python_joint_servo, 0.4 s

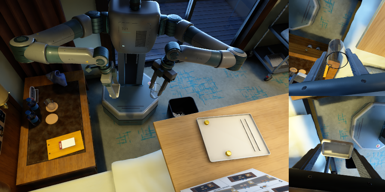R joints 104 42 -92 133 101 -76 6, 439 -112 886, 3 21 -98, -100 9 -1, 89. L joints 99 41 -79 132 96 -87 43, 469 115 925, 17 -20 -97, 76 65 0, 56. Torso joints 547. Base. Camera 1069 -58 1769, -55 11 -83, 6 99 9
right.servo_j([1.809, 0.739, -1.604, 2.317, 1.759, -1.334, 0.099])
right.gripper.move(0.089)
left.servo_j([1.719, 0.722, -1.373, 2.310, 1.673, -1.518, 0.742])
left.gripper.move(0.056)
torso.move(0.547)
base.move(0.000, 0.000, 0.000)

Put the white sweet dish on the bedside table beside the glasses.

right.servo_j([1.810, 0.742, -1.602, 2.322, 1.761, -1.333, 0.101])
right.gripper.move(0.082)
left.servo_j([1.722, 0.720, -1.372, 2.313, 1.677, -1.519, 0.747])
left.gripper.move(0.048)
base.move(0.086, 0.004, -0.205)
